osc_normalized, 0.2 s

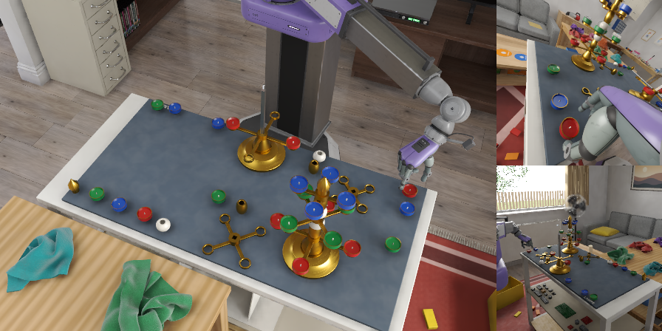R 427 650 65, 10 14 -98, 82 -58 0, 36, tips 15 10 122, 15 85 123, 7 36 87, -8 31 78, -18 32 71. Base. Camera 1430 724 1163, -56 -35 -76, -53 85 0

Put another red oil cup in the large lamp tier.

[0.001, 0.007, -0.006, 0.000, 0.000, 0.000, 0.23, 0.000, 0.000, 0.000, 0.000, 0.000, 0.000, 0.000, 0.000, 0.000, 0.000, 0.000, 0.000, 0.000, 0.000, 0.000, 0.000, 0.000, 0.000]
